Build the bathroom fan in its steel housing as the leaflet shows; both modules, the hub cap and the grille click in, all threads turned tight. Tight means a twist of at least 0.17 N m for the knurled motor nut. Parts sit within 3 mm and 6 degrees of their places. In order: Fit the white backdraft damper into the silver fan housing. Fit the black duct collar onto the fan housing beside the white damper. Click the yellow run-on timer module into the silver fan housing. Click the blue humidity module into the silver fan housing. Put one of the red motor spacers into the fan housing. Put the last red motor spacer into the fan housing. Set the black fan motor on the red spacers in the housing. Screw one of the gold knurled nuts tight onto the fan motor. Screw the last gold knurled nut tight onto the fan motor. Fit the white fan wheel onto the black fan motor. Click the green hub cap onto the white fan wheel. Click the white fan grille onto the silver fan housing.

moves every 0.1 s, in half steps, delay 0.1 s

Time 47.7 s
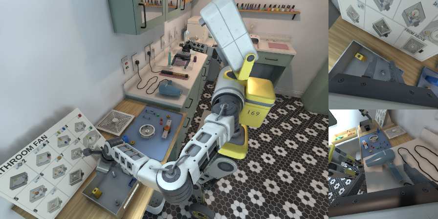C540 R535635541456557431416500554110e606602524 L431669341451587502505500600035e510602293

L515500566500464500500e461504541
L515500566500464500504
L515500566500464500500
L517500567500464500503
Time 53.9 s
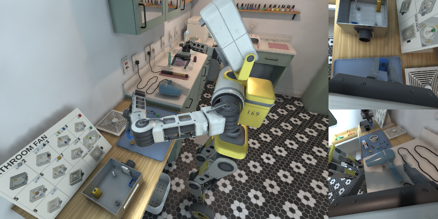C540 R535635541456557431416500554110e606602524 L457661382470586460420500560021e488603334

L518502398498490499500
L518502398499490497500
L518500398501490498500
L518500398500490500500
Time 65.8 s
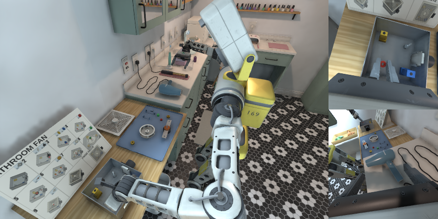C540 R535634541456557431416500554110e606602524 L450675309455587522544500590016e538598276

hold
hold
hold
hold
hold
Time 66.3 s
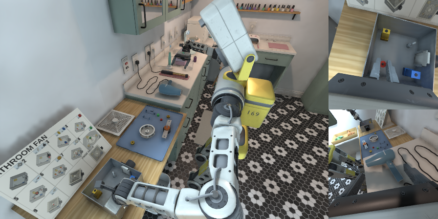C540 R535635541456557431416500554110e606602524 L450676309455587522544500590016e537598276

L504504501502502501500
L506508502
L504512501
L502514501
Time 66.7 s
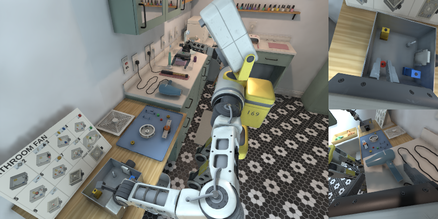C540 R535635541456557431416500554110e606602524 L451678309455586523545500589016e537598276

L500514500
L500514500
hold
hold
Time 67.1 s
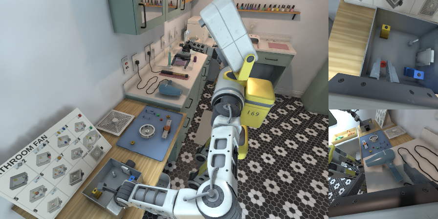C540 R535635541456557431416500554110e606602524 L451681309455586523545500589016e536598277

hold
L500514500
L500528500
L500528500
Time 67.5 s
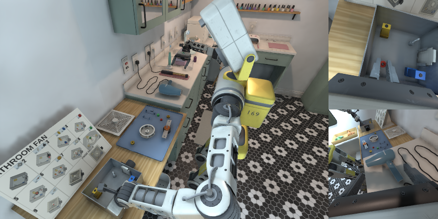C540 R535635541456557431416500554110e606602524 L451684309455586523545500589016e534598278

L500520500500500500510
hold
L500502500
L500500500
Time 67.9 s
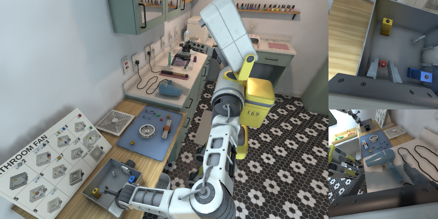C540 R535635541456557431416500554110e606602524 L451686309455586523545500589026e533598278

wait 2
L500474500
L501446503
L508432523500502500500
L515434544501504498500
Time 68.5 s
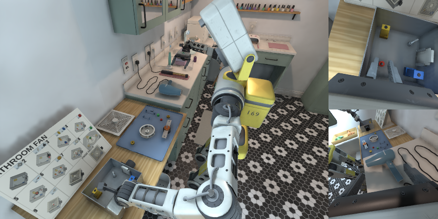C540 R535634541456557431416500554110e606602524 L452677311455586523546500589026e538598276

L523450569500506500500
L531470587500508500500
L533486597500510500500
L533494598500510500500
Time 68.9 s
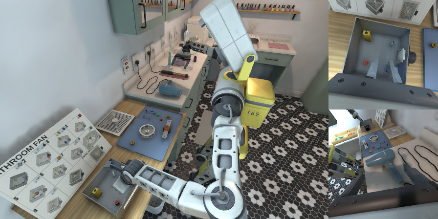C540 R535635541456557431416500554110e606602524 L458669329457586525551500586026e538597276

L535500597501510498500
L535500599503510499500
L535500599502510501500
L535500599500510500505e443500525
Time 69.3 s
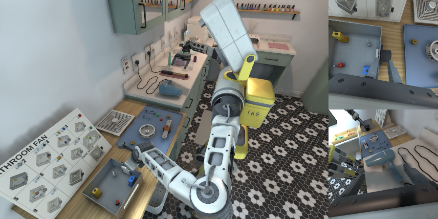C540 R535635541456557431416500554110e606602524 L466669351459586529557500582026e529598280

L535500597500510500500e433496534
L533500597500510500503e428494543
L533500597500510500500e426498553
L535498599500510500503e426498559
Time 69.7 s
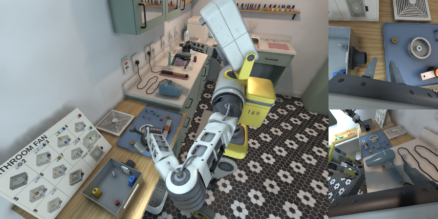C540 R535635541456557431416500554110e606602524 L474669372461586532563500578035e514597289

L535498597501510498500
L535498597501508498503
L535500597500508500500
L535500599502510501504e441508591
